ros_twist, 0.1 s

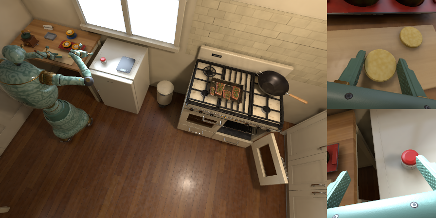R 527 -331 1076, 76 0 -65, 0 -100 1, 110. L 517 70 915, 70 -26 -67, -36 -93 0, 53. Base. Camera -561 -1398 2474, 44 8 -90, 26 -96 4

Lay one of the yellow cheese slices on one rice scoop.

right_twist: {linear: {x: 0.000, y: 0.000, z: 0.000}, angular: {x: 0.00, y: 0.00, z: 0.00}}
right_gripper: {position: 0.110}
left_twist: {linear: {x: 0.048, y: 0.005, z: 0.191}, angular: {x: 0.00, y: 0.00, z: 0.04}}
left_gripper: {position: 0.051}
cmd_vel: {linear: {x: 0.000, y: 0.000}, angular: {z: 0.00}}
